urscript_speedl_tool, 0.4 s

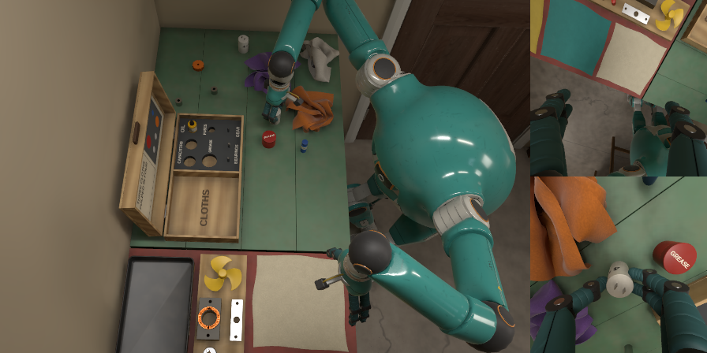R 87 1316 867, -1 100 0, -52 0 -86, 27, tips 0 -22 145, 12 21 146, -12 22 146. L 208 1031 248, 0 100 0, -32 0 95, 126, tips 0 75 145, 12 -74 147, -12 -74 147. Base. Camera 2126, 4 90 44, 100 -4 0

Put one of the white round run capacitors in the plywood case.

speedl(in_tool([-0.001, 0.001, -0.051, 0.00, 0.00, 0.00]), a=5) # right
rq_move(231) # right
set_thumb([0.000, 0.004, -0.002]) # right
set_index([0.000, -0.003, -0.002]) # right
set_middle([0.000, -0.003, 0.000]) # right
speedl(in_tool([0.000, 0.000, 0.000, 0.00, 0.00, 0.00]), a=5) # left
rq_move(0) # left
set_thumb([0.000, 0.000, 0.000]) # left
set_index([0.000, 0.000, 0.000]) # left
set_middle([0.000, 0.000, 0.000]) # left
set_base([0.000, 0.000, 0.000])
